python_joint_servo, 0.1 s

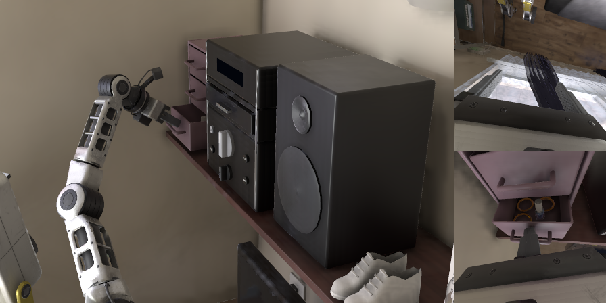R joints 120 -5 47 47 76 91 14, 468 -498 639, 20 -78 -59, -97 -26 0, 0. L joints 166 17 -147 60 -24 115 -160, 375 224 580, 0 0 -100, 0 100 0, 110. Torso joints 471. Camera -1048 -1 1208, 85 -36 -38, -39 -92 0
right.servo_j([2.098, -0.083, 0.827, 0.815, 1.331, 1.595, 0.246])
right.gripper.move(0.000)
left.servo_j([2.900, 0.303, -2.558, 1.051, -0.426, 2.009, -2.794])
left.gripper.move(0.110)
torso.move(0.471)

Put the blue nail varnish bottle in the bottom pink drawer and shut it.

right.servo_j([2.113, -0.018, 0.845, 0.764, 1.345, 1.566, 0.249])
left.servo_j([2.898, 0.298, -2.557, 1.047, -0.424, 2.010, -2.793])
